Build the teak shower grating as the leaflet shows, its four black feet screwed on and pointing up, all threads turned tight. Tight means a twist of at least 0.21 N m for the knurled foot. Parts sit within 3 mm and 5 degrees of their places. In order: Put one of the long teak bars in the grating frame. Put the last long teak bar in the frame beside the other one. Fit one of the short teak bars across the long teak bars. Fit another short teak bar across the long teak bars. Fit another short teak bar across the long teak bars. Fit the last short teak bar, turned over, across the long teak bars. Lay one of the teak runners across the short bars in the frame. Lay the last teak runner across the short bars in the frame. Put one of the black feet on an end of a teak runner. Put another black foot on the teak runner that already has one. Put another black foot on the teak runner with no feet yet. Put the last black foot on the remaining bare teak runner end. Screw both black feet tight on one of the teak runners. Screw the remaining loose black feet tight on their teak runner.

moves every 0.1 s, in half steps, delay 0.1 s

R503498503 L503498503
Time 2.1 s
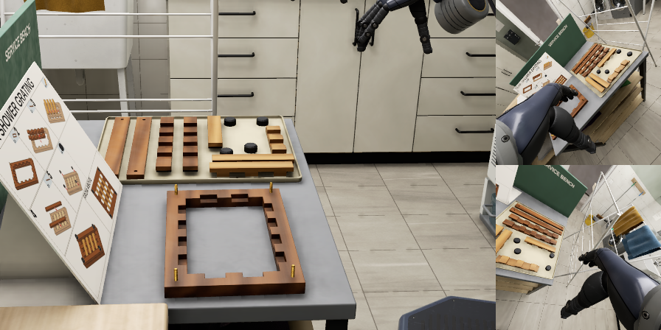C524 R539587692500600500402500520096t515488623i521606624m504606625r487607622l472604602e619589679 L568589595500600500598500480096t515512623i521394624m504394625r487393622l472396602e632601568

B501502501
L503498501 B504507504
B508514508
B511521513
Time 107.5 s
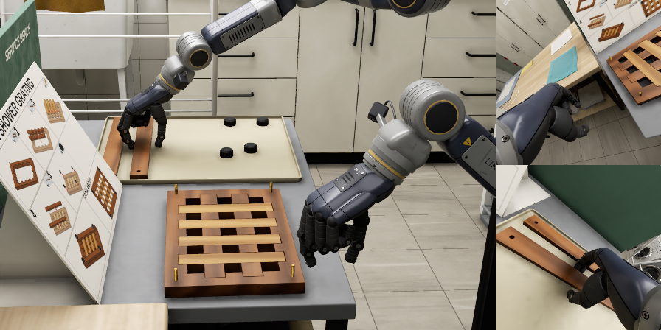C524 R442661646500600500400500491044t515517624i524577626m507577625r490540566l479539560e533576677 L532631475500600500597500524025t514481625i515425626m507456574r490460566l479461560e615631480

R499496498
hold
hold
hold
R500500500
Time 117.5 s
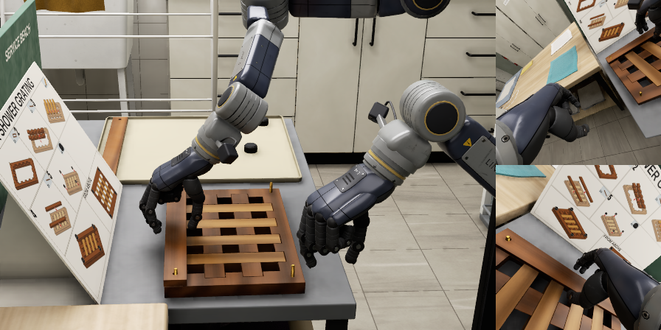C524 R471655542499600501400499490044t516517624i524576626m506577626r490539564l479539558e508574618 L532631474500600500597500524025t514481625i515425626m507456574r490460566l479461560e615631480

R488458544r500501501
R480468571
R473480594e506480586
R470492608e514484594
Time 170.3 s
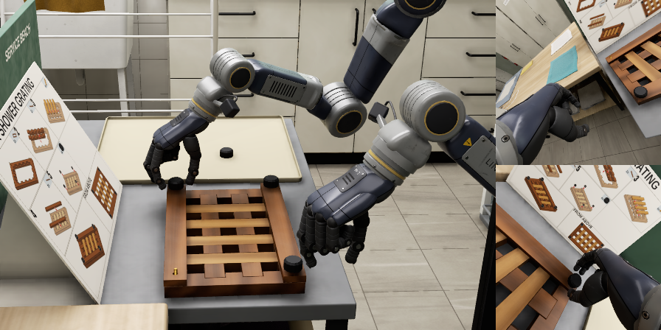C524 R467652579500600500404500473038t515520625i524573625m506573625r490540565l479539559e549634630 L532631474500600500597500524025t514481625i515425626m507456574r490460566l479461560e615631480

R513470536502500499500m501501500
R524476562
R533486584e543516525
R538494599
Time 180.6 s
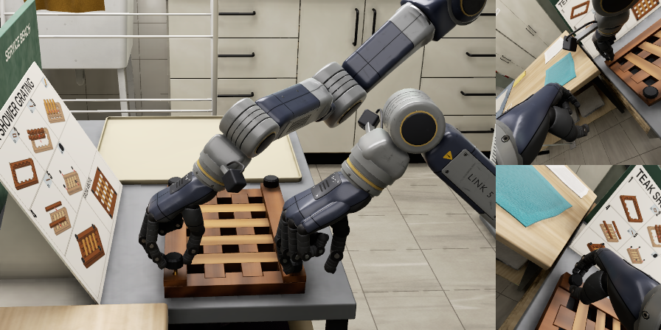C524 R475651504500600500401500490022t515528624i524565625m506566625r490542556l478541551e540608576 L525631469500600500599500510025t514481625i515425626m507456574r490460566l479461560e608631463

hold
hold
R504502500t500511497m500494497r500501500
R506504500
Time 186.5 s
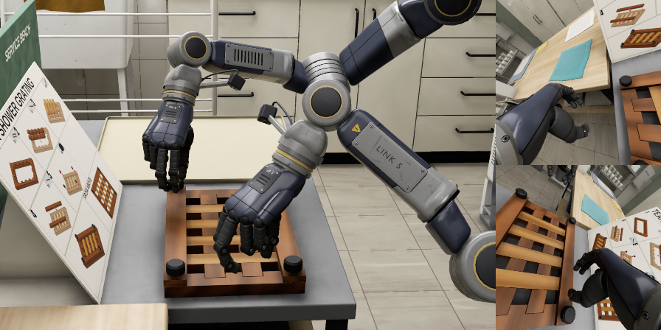C524 R469645569500600500484500401038t515520624i524573625m506574625r490540566l478539559e539614623 L502638485500600500578500563040t515481624i524425625m506425625r490460566l479461559e580627466

R494504568500460500500 L454512535500464500500t500494499i500503499m500502499r500500499l500500499
R498504542500476500500 L456512534501464502500t500499500i500501500m500501500r500500499l500500499
R501502519500488500500 L456512534501466502500t500495499i500503500m500504499r500500498l500500499
R503500507 L456512534500466500500t500503501i500499501m500500501r500500501l500500501
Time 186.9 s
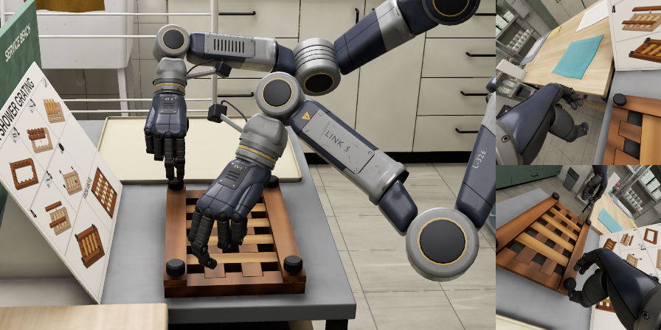C524 R468646579500600499505499400038t515520624i524573625m506574625r490540566l478539559e536609625 L491641493500600500558500581035t515477624i524427625m506427625r490460565l479461559e565622473

L455512532498466501500i500499500
R502500499 L455512532498466501500m500499500
L455514532501466502500t500501500
L459514531501470502500
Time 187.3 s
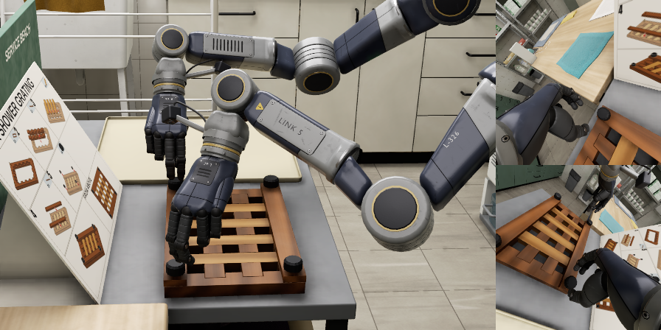C524 R468647580501600499505499400038t515520624i524573625m506574625r490540566l478539559e535609625 L481644500500600500535500594038t515480625i524426625m506426625r490460566l478461560e553616484

L471512523500478500500
L484510513500486500500
L493506505
L498502501501498502500
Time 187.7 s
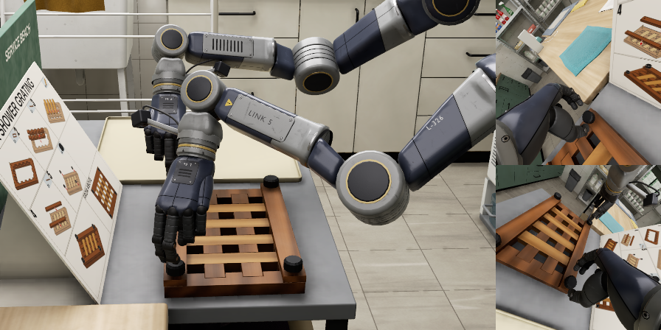C524 R468647580500600500505499400038t515520624i524573625m506574625r490540566l478539559e536609625 L476646504500600500523500597038t515480624i524426625m506426625r490460566l478461560e548612490

R504498498
hold
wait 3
R503498497
hold
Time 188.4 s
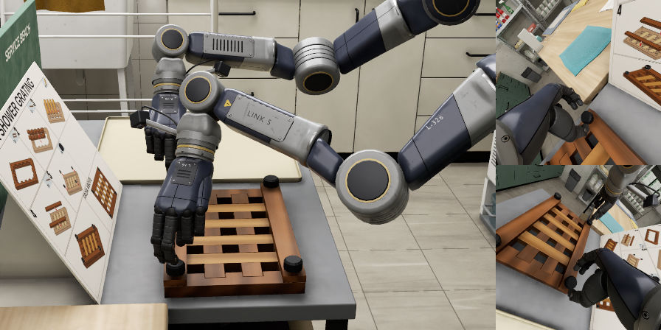C524 R468647579501600499505499400038t515520624i524573625m506574625r490540566l478539559e536609625 L476647504500600500523500597038t515480624i524426625m506426625r490460566l478461560e548612491

hold
hold
R502506499 L503504501
R500514500501500502500t500502500i500498500m500497500 L503512501t500497500i500503500m500503500
R500522500t500504500m500499500 L502522499t500495499i500502500m500501500r500500499l500500499
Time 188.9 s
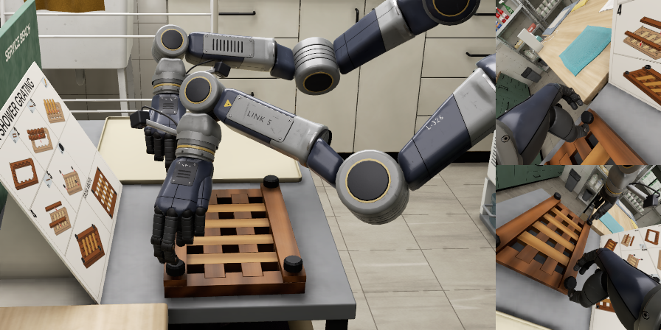C524 R468648579500600500505500400038t515520624i524573625m506574625r490540566l478539559e536609625 L476647504500600500523500597038t515480624i524426625m506427625r490460566l478461560e548613491

R503524501t500502500i500498500m500498500 L502526499t500498500i500502500m500502500r499500500l501500500
R503520501t500503500 L503522501t500497500r500500499e499500498
R502512499t501507499i500496500m500497500r500501498l500501499 L504514500t500501500i500499500m500499500r500500501
R502506499t500501500i500499500m500500501r499500500l501500500 Lt500496500i500502500m500502500r501500500
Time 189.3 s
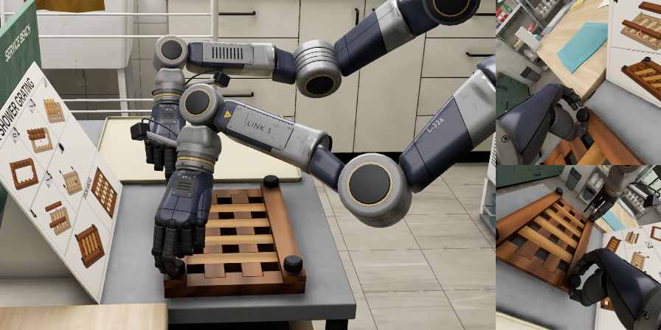C524 R468652579500600500505500400032t515524624i524571625m506571625r490540566l478539559e536610624 L476653504500600500523500597032t515476624i524429625m506429625r490460566l479461560e549614490

Rt500497500i500501500m500500501r500500501 Lt500501500i500501500m500501500
Rl500500501
hold
Rt500503500i500496500m500495499 Lt500496500i500503500m500503500r499500500
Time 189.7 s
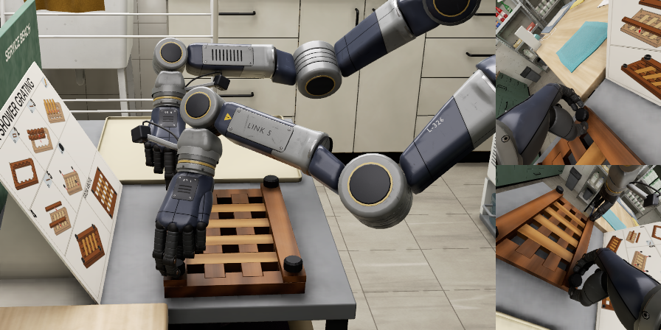C524 R467653579500600500505500400033t515523624i524571625m506571626r490540566l479539560e536610624 L476653504500600500523500597032t515477624i524430625m506430625r491460566l479461560e549614490

Rt500504500i500495500m500494499 Li500504500m500504500
R503498501500502500500t500504500i500495500m500495500 L502500499500502500500t500496500i500504500m500504500
Rt500504500i500497500m500497500 Lt500499500i500499500m500499500
R504498500500506500500t500502500i500499500m500499500r500500499 L502498499500506500500t500496499i500501500m500501500r500500499l500500499
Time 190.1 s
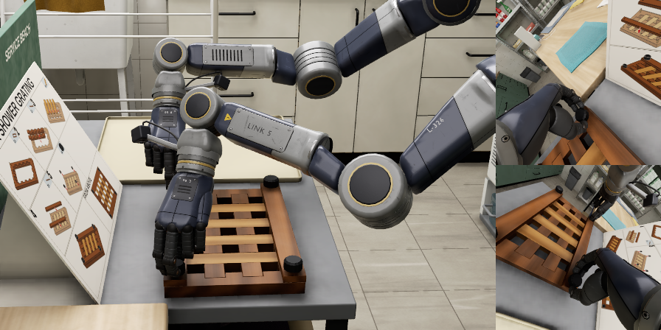C524 R467653579500600500504500400025t515526624i524566626m506566626r490540566l478539560e536610624 L476653504500600500524500597026t515473624i524432625m506432625r490460566l479461560e549614490

R504498498500526500500t500506498i499497499m500497498r500500498l501500498 L502498499500526500500t501491498i499503499m500503499r500500497l500500497
R502498499500548500500t501510497i499495498m500495497r500500497e532532519 L502500499500548500500t501490497i499505499m500505498
R502498499500572500500r500500497l501500497 L502498499500572500500t500494499i500502500m500503499r500500497l501500497
R504498498500592500500t502510498i499495499m500494498r500500497 L504498498500592500500t500494499i500503500m500504499r500500497
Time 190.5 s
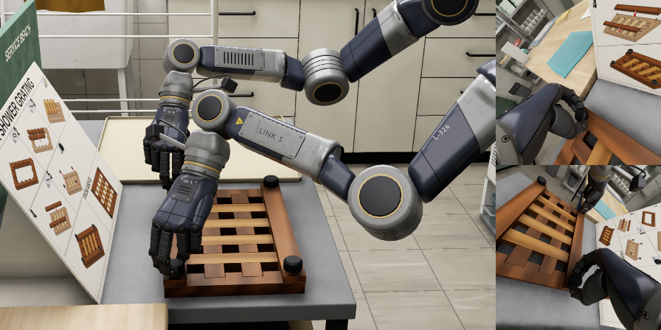C524 R467653579500600500470500405023t514527624i524565625m506566624r490540563l479539557e544618628 L476653504501600500555500583023t516472624i524433625m506433625r490460563l479461557e555618483

R504498498500600500500r500500497l500500498 L504498498500602500500t499493498l501499498e560524431
R504498498500602500500r500500497l500500498 L504500498500604500500t499492498i499504499r500500497l500500498
R502498499500602500500r500500497l500500498 L502500499500604500500t499491498m500505499l500500498
R502498499502600499500 L502498499503602501500t499490498i499505499r500499497l500500498e534492447
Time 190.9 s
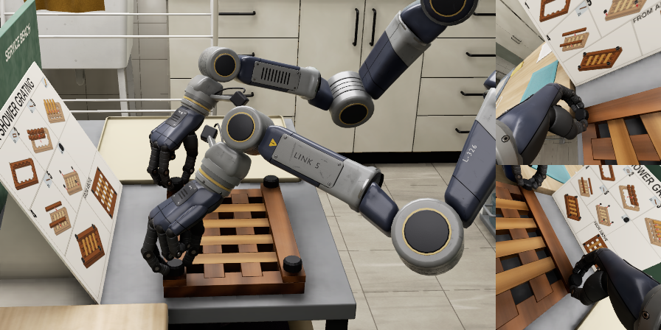C524 R468653579500600499412500452023t514528624i523566625m506566625r491540560l479539555e555628625 L476653504501600499598500521023t516472624i523434625m506434625r490460559l479461554e567622470

R502498499502600499500r500501497l500501498 L502500499503600501500l500499498
R502498499503598501500 L502500499502600499500i500504499m500505498
R502498499503596501500 L502500499502598499500t499490497r500499499l500499499
R502498499500594500500t503509498r499501499l500501498 L500500500502594499500
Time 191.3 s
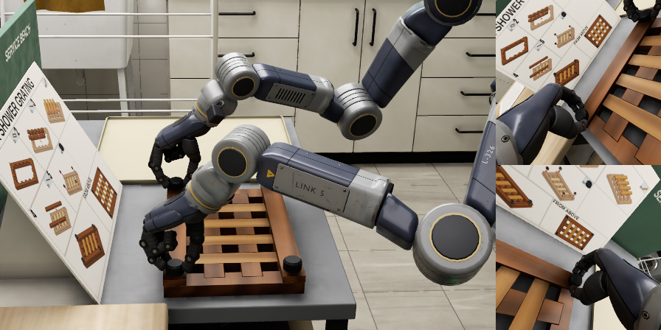C524 R468653579500600500403500523023t514528624i523565625m506566625r491541557l479540553e555630616 L476653504500600499586499448022t516471624i524434625m506434625r490459557l478460552e568616461

R502498499500596500500 L500498500500596500500
R502498499502598499500e444456439 L501498502500600500500t498491498m500504499r500499499l500499499
R502496499502588499500t501504499i500498499m500498499l500500501 L501498502502590499500t499496499i500502499m500502499
R502496499502570499500t499500500i500501500m500501500r501499500 L501498502502570499500t500501500i500499500m500499500r500501500l500501500
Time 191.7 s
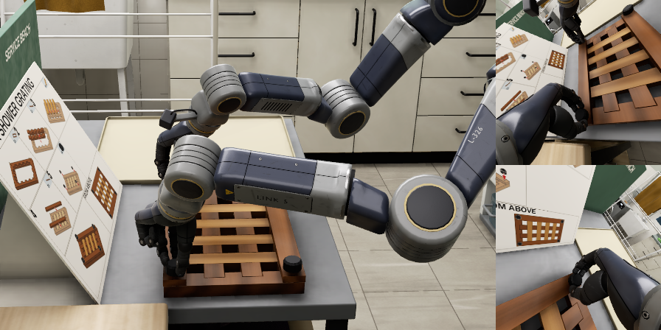C524 R467653579499600499440500580024t515527624i523565625m506566625r490542557l478541551e545623604 L476653503500600499532499405023t516472624i524434625m506434625r490458556l478458551e556606463

R504496500501542497500t500499500i500502500m500502500 L503496503502542499500t500502500i500498500m500498500r500501501l500501501
Rt500497500i500503500m500503500 Lt500503500i500497500m500497500
R505498502500484500500t500496500i500504500m500504500 L503498503500486500500t500503500i500496500m500496500
R503498501500460500500m500503500 L503498503500460500500t499504500i500496500r500500502l501500502
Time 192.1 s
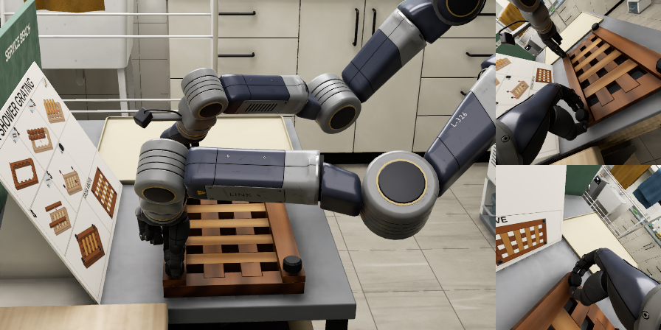C524 R467653579500600500451500587030t514524624i524569625m506570625r491541557l478541552e543621601 L475653504500600500519500402030t516475624i524430625m506430625r490459557l478459552e553604466

R503500503500436500500i500503500m500502500r499500503l500500502 L505498502500434500500m500498500e548534471
R503500501500416500500t501499500r500499504l500500503 L503498501500414500500m500499500r500501505l501501505
R503500501500406500500t501499500r500500507l501498505 L503500501500406500500l500501503
R503500501500406500500r500500505l500499503e537524556 L503498503500406500500t500501500l500500503
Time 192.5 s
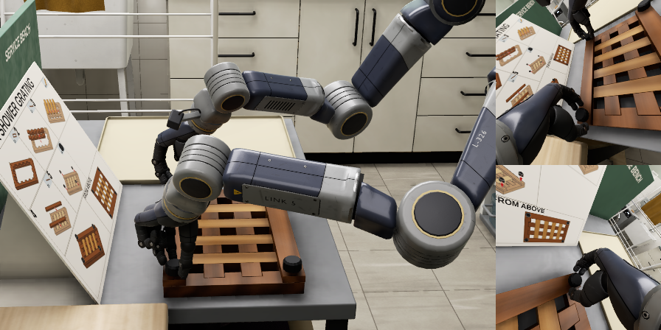C524 R468653579500600500411500546034t515522624i524572625m506572625r491540561l478540555e552628612 L476653503500600500570500429035t515478624i524428625m506428625r490460562l479460556e565613460

R503500501500408500500 L502498504500406500500r500500502l500500502
R501500502500408500500r499500502l500500502 L500498504500406500500r500500502
R501498502500406500500l501499503 L501498502500404500500r500500502l500500502
R501500502499404498500l501500501 L502500499500400500500r500500502
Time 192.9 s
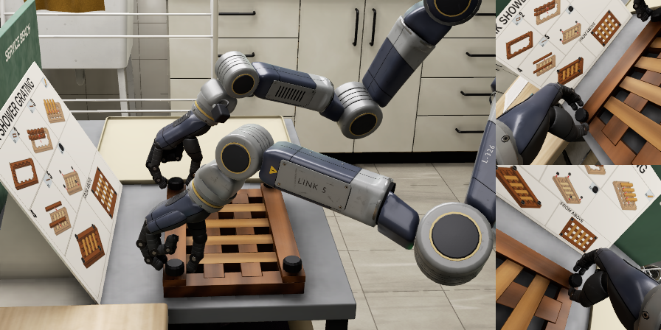C524 R468653579500600501402500478035t515522624i524572625m506572625r490540565l478539559e557630621 L476653504500600500600500492035t515478624i524428625m506428625r490460564l478460558e569620464

R501500502499400498500r500500501l501500501 L502500499500396500500l501500501e463506551
R501498502498398501500 L500500500499396498500
R501498502498398501500 L500498500497396499500
R503500501499398498500 L502498499497396499500e432474570
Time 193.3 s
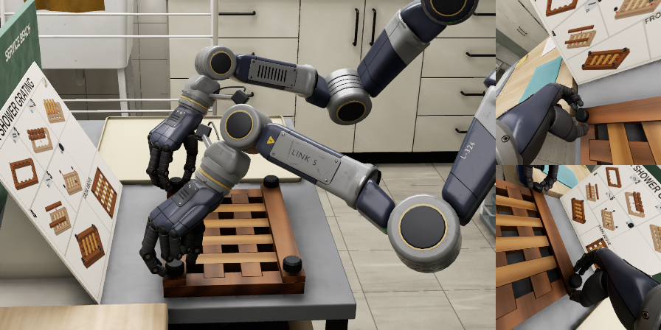C524 R467653579500600501444500417035t515522624i524572625m506572625r490540566l479539559e549623628 L476653504500600501577500564035t515478624i524428625m506428625r491460566l479460559e560620476

R503498501499404498500 L503500501499402498500t500499500
R502496499498420501500t501505500i500498500m500498500r500500499l500500499 L504498500499418498500t500495500i499502500m500502500r500499499l500500499
R504496498498442501500t500500501i500500501m499500500r501500500l500499500 L504498500499440498500t499500500i499500500m500499500r499500500l500501500
R506496498500470500500t500504500i500498500m500498500r500500499l500500499 L504498500500470500500t500496500i500502500m500502500
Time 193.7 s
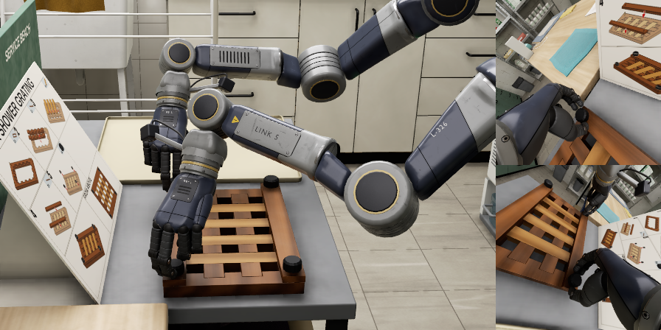C524 R467653579500600500501500400031t515524624i524571626m506571625r490540566l479539559e537611625 L475653504500600500526500596032t515476624i523429625m506429625r490460565l479461559e549614489

Rt500499500r500500501l500500501 L504498500500492500500t499500500i500499500m501500500r500500501
R504498500 Lt500495499i500502500m500502500r500499500
Lt500501500i500501500m500501500
Rt500505500i500495500m500496500 L502500499t500497500i500504500m500504500
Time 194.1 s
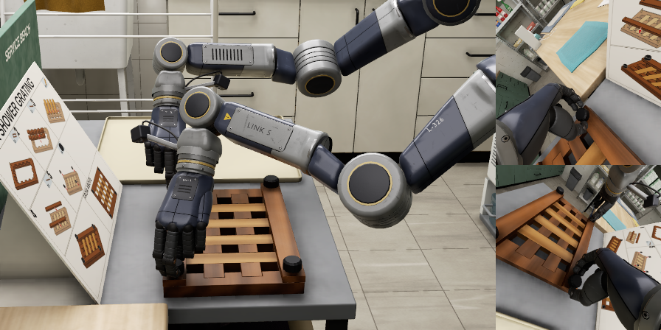C524 R468653579500600500505500400031t515524624i524570625m506570625r490540567l479539560e536610625 L476653504500600500523500597028t515473624i523430625m506430625r490460566l479461560e549614490

Rt500505500r500500499 L502500499500502500500i500504500m500504500
R502500499500502500500i500496500m500496500 Lt500497500i500504500m500504500
Ri500500499m500499500l500500499 L504498498500502500500t500499500i500501500m501500500
R502500499500510500500t500507498i499499499m500498499r500500498l500500498 L502500499500510500500t501495499i500502499m500502499r500500499l500500499
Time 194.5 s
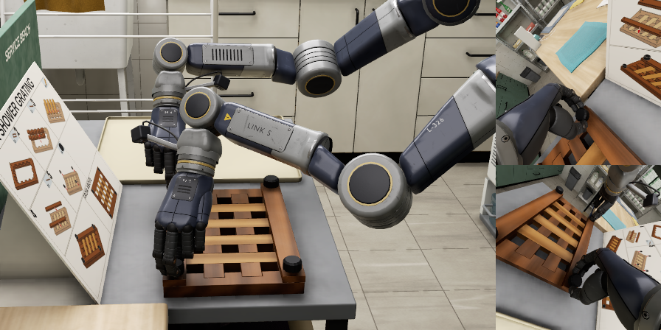C524 R468653579500600500504500400025t515526625i524566625m506566625r490540566l479539560e536610625 L476653504500600500524500597025t515473624i524432625m506433625r490459566l479461560e549614490

R502498499500530500500t501511497i499497499m500496498r500500497l501500497 L502500499500530500500t501491498i499504499m500504499r500500497l501500497
R504498498500554500500r500500497 L502498499500552500500t501490497m499504498e527516456
R504498498501578502500t501511497i500495499m500495498r500500497l501501497 L502498499500578500500t500489497i499505499m500505498r500500497l501499497
R504498498501594502500r500500497 L504500498500596500500r500500497l501500497
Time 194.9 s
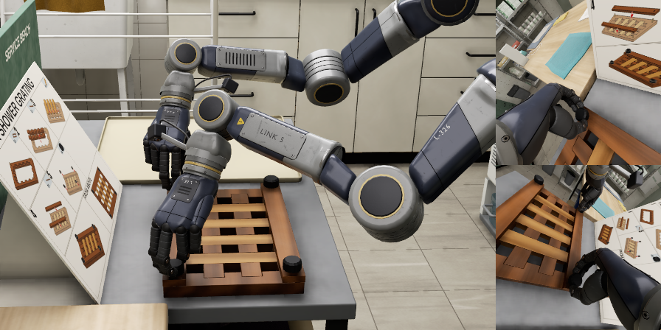C524 R468653580500600500466500406023t515528624i524566625m507566625r490540562l479539556e545619628 L476653504501600500558500581023t516471624i523433625m506434625r490460563l479461556e555618481

R503498497500600500500t502510498r500500497l500500498e556548500 L504498498500604500500t500490498m500505499l500500498e560520431
R501498497500602500500i499495499r500500497l500500498 L502498499500604500500r500500497l500500498
R501498497500602500500 L502500499500604500500
R504498498500602500500r500501497l500501498 L502500499502604499500r500499497l500499498e532488447
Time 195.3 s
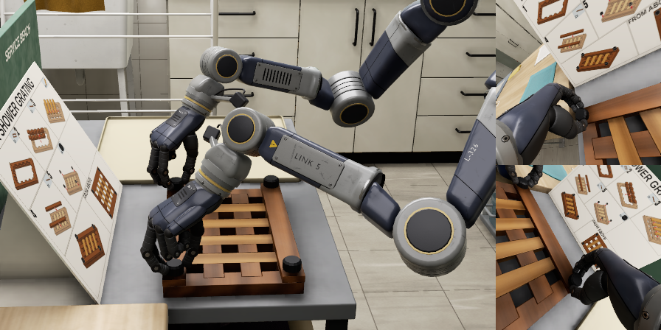C524 R468653579500600500410500455023t514528624i524565625m507566625r490540559l479540554e555628625 L476653504501600499599500516023t516471624i523433625m506434625r490460559l479461554e567621468

R502498499500598500500 L503498501502600499500
R502498499502594499500 L503500501501596502500
R502498499502594499500t503510498r499501499l500501499 L503500501501594502500t499490497r500499499l500499499
R502498499503594501500 L503498501502596499500
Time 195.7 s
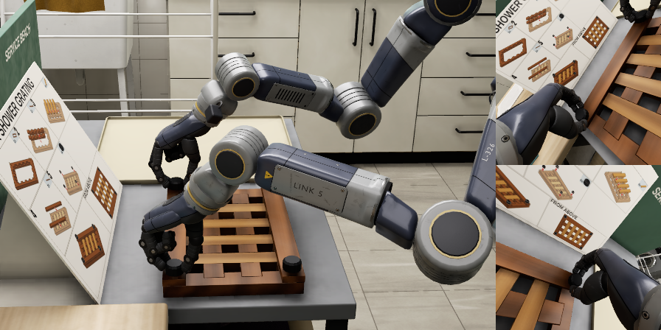C524 R468653579500600499403501526023t514528624i524565625m507566625r490541557l478541552e554629616 L476653504500600499584500446022t515471624i523433625m506434625r490459557l479460552e567615460

R502498499502596499500 L503498501502598499500
R502498499502596499500t503509498r500501499 L503500501500598500500t500492498i500505499l500499499
R502496499502586499500t501504499i500498500m500498500r500501500e450454443 L503498503501586502500t500496499i500502499m500502499
R502496499502568499500t500499500i500501500m500501500r500499500 L503498503501568502500t500501500i500499500m500499500l500501500
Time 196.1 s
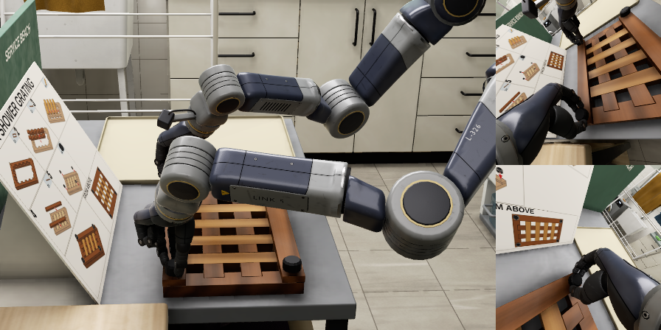C524 R467653579499600500442500581023t514527624i524565625m507566625r490542556l478542551e545622604 L476653503500600500530500405023t515471624i524433625m506434625r490458557l478458551e555605463

R503496501502542499500t500498500i500502500m500502500r500499500 L503498503500542500500t500501500i500498500m500498500l500501501
R504498500t501497500i500503500m500503500 Lt500502500i500497500m500497500
R505498502499486498500t501496500i500504500m500503500 L503498503500486500500t500503500i500495500m500496500
R503498501499460498500t501496500i500504500m500503500r500500503l500499501 L503498503500460500500t500503500i500497500e531520476
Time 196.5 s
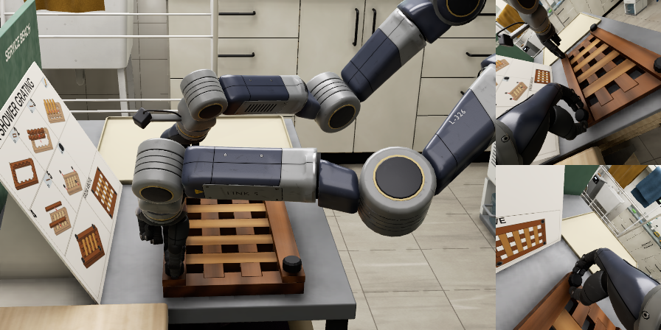C524 R467653579500600500453500589030t514524624i524569625m507570625r490541556l478542551e542620601 L476653504500600500517500401029t515474624i524430625m506430625r490458557l478459552e552603466

R503500503499434498500i500503500r500499503l500500503 L504498500498434501500t500503500
R503500501500414500500r500499507l500499503 L504498500498414501500t500503500m500499500r500501502l501501502
R503498501500406500500i500501500l501497504 L503498503501404502500r500501504l501502503e561554491
R503498501500406500500m500501500l501498504 L502498504501404502500l501501505
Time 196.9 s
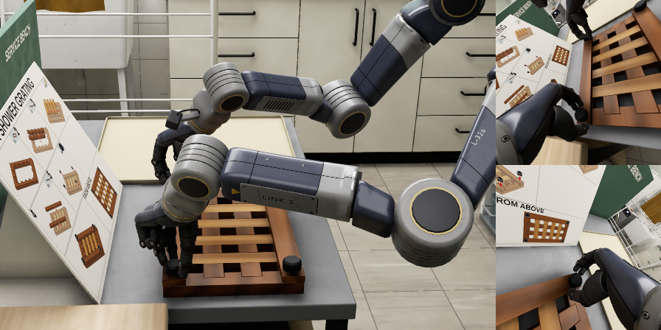C524 R468653579501600500412500547035t515522624i524572625m507572625r490540563l478540555e551627612 L476653504500600499569499428034t515478624i524428625m506428625r490459559l478460554e565612460

R503500501500408500500r500500502l501499503e531516552 L501498502500404500500r500501506
R501502502500408500500r500500502 L501500502500404500500l500501503e516536528
R501500502498406501500l500500502 L500500500500404500500m501500500r500500504l500500502
R502498504497402499500 L501500502500400500500l500500502
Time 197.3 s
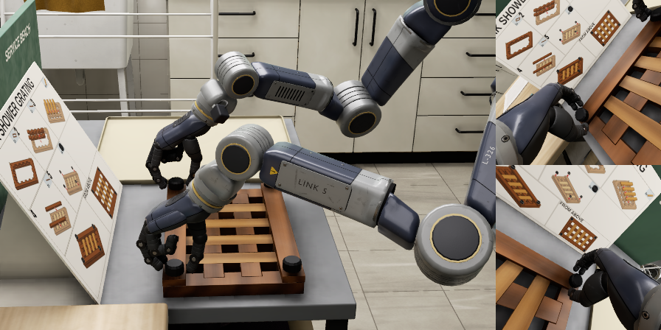C524 R468653579500600500402500479036t515521624i524572625m507572625r490540565l479539558e556629622 L476653504500600500600500491035t515478624i524428625m506428625r491460565l479461558e569620465

R502498504500400500500 L501498502500396500500
R501500502500398500500 L500498500500396500500e447494555
R501500502499398498500 L502500499497396499500
R503498501499396498500 L502500499497394499500
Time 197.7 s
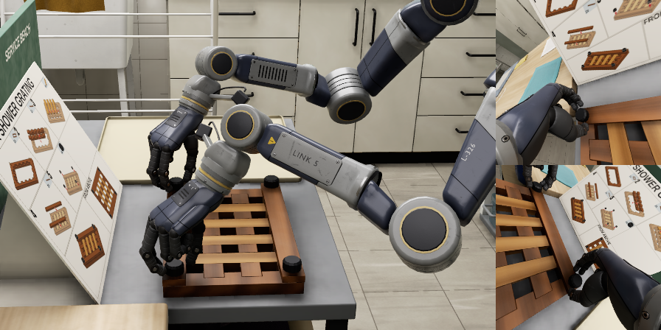C524 R468653579500600501444501417036t515521624i524572625m507572625r490540566l479539559e549622629 L476653504500600501577500563035t515478624i524428625m507428625r490460566l479461559e560621477

R502498499497402499500t500501500 L502500499499400498500i500499500e435464571
R502496499498420501500t500505500i499498500m499498500l500500499 L504498500499418498500t500495500i500501500m500502500
R504496498500442500500t500501500i499500500m499500500l501500500 L504498500499442498500t500500501i500499500m499500500
R504496498500470500500t500504500i500498500m500498500 L504498500499470498500t500496500i500502500m500502500
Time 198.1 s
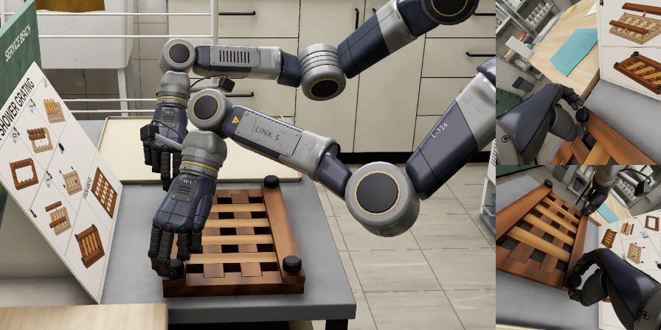C524 R467653579500600500501500400032t515524624i523571625m506572625r490540566l479539559e537610626 L475653504500600500527500596032t515476624i524428625m506429625r490460566l479461559e550615490

Rt500501500i501500500m501500500l500500501 Lt499500500i500499500m499500500
Rt500505499i500498499m500498499l500501500 Lt500500499i500502500m500501500
Rt500499500i500499500m500499500 Lt500501500
Rt500499500i500496500m500496500 Lt500496500i500504500m500505500
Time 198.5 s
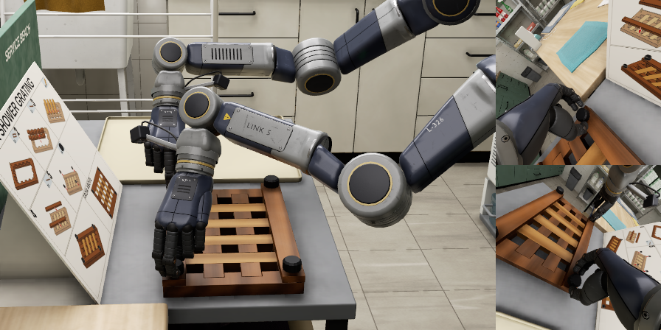C524 R467653579500600500505500400029t515526624i524570625m506570625r490540566l479539559e536609625 L476653504500600500523500597031t515476624i524429625m506430625r490460566l479461559e549614491

R504500498 Lt500496500i500504500
R504500498500502500500i500496500m500496500 L504500498501502502500t500496500i500504500m500505500
Rt500503500i499500500m499500500 Lt500501500i500502500m501500500
R503498501500510500500t501508499i499499500m500498500r500501498l500500499 L502500499500510500500t500496499i500501500m500501499
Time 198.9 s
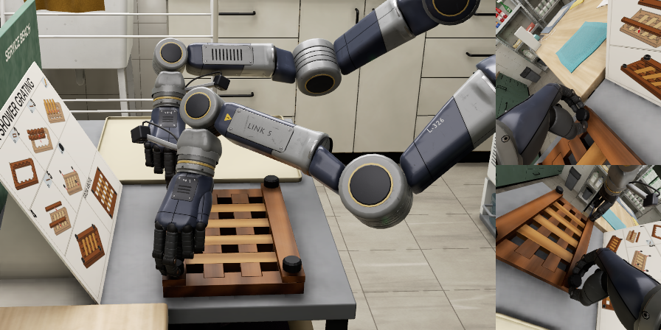C524 R468653579500600500504500400026t515525624i524566625m506566625r490540566l479540559e536609625 L476653504500600500524500597025t515473624i524433625m506434625r490460566l479461559e549614491

R503498501500530500500t501512497i499497499m500497498r500500497l500500497 L502500499499530498500t501491498i499502500m500503499r500500497l500499498
R504498498501552502500t501512497i500496499r500500497 L502498499500552500500t501488497i499504499m500505498l501500497
R504498498501578502500i500494499m500496499r500500497l501500498 L504498498501578502500r500500497l501499497e544526440
R503498497500596500500r500500497l501501498 L504498498500596500500i500505498m500506498r500500497l501499498
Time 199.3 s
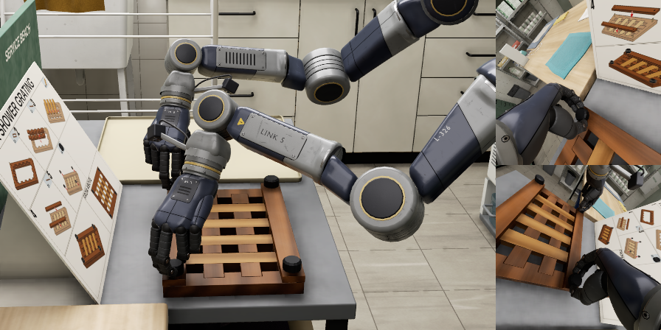C524 R468653580500600500466500406023t514528624i524566625m506566624r490540562l479540556e545618629 L476653504500600500558500581023t516471624i523433625m506434625r491460563l479461556e556619482

R503498497500602500500r500500497l501501498 L504498498500602500500l500500498
R503498497500602500500t503511498r500500497l500500498 L502498499500604500500t499490498i499506499r499500497l500500498e555512440
R503498497500604500500r500501497l500500498 L503498501500604500500l500500498
R503498497500602500500 L503498501502602499500r500499497l500499498
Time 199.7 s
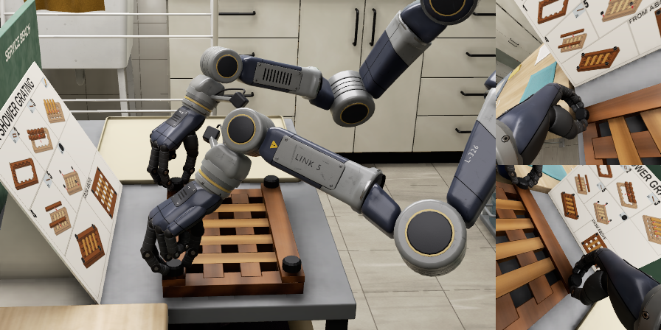C524 R468653579500600500410500456023t513527624i524565625m506566625r490540559l479540554e556628625 L476653504501600499599500517022t515471624i524433625m506434625r490460559l479460554e567622469

R502498499500598500500t504511497m499495498r500501498l500501498 L503500501503600501500e513480453
R502498499502596499500e479496461 L503500501501596502500r500499498l500499498
R501498497502594499500 L503498501500594500500
R501498497503594501500r499501499l500501499 L503498501502596499500
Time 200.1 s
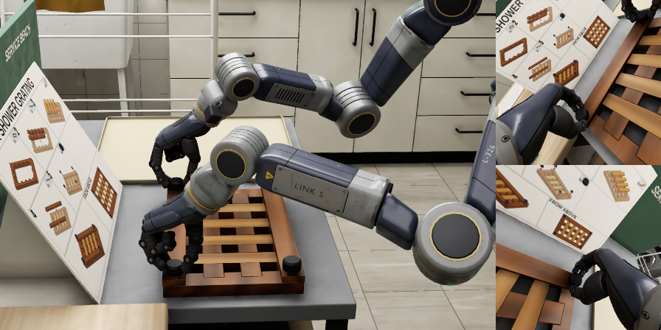C524 R468653579500600499404501527023t514528624i524566625m506566625r490541557l478541552e553629617 L476653504500600499585499447022t515471624i523433625m506434625r490459557l478459552e567615461

R502498499502598499500 L503498501502598499500t501490497r500499499
R502498499502600499500t503509498m500496499 L503498503500600500500t501491498i500504499m500505499
R502496499502588499500t501504499i499498499m500499499 L503498503501588502500t500496499i500502499m500502499
R503496501502568499500t500499500i500501500m500501500r501499501l500499500 L503498503503568501500t500501500i500499500m500499500r500501501
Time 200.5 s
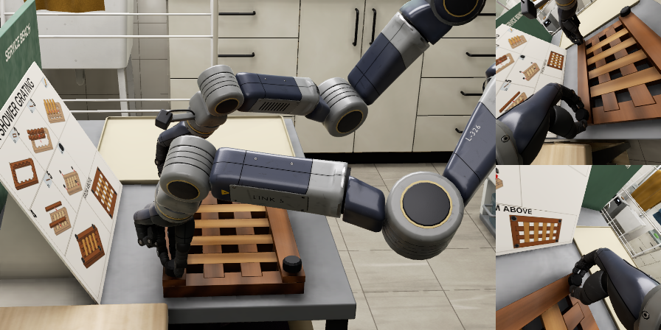C524 R467653579499600499444500583023t514527624i524566625m506566625r490542556l478542551e544622603 L475653503500600500530500405023t515472624i524433625m506434625r490458556l478459551e555606464

R503496501502538499500t500498500i500502500m500502500 L504498505500540500500t500502500i500498500m500498500
Rt500497500i500503500m500503500 L504498505500512500500t500503500i500497500m500497500
R505498502499484498500t500496500i500504500m500504500e500504515 L505498502500482500500t499503500i500495500m500496500
R504500500499458498500t501496500i500505500r500500503l501499502 L504498500498458501500t500505500m500496500r500500502l500500502
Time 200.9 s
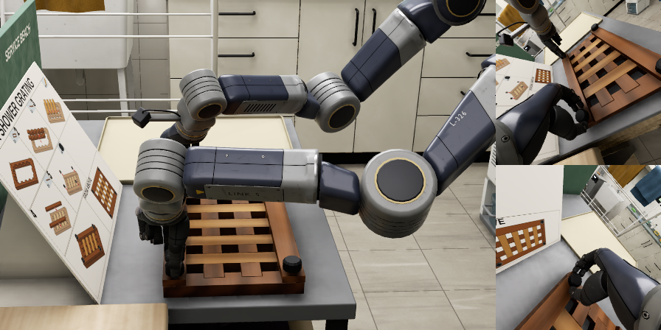C524 R467653579500600500454500589030t514524624i524569625m506569625r491541557l478541551e542620601 L476653504500600500519500402030t515476624i524430625m506431625r490459557l478459551e553604466

R503500501500432500500i500503500r500499504l501498505 L503500501498432501500t500504500i500498500r500499504l500501503e552536469
R503498501500412500500m501501500r500498504l501498505 L503498501500412500500t500502500r500500504
R503500503500406500500r499500505l500500502 L503498501501406502500l501502505
R503500503500406500500l500500502 L503498501501404502500r500500502
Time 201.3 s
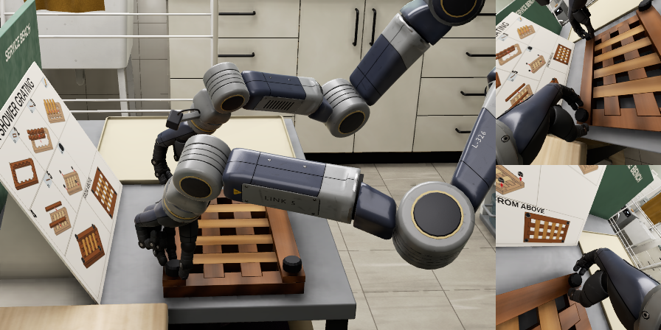C524 R468653579500600500412500547035t515522624i524572625m506572625r490539562l479539556e551627613 L476653503500600499571499429036t515479624i524428625m506428625r490459561l478460555e565613460

R503500501500406500500m500501500r500501503e531514552 L502498504500404500500r500500502l500500503
R501500502500406500500r500500502l501499502 L499498503500406500500l500500502
R501500502500406500500l500500502 L501500502500404500500r499500502
R501498502499402498500r500500501l500500502 L503500501500400500500
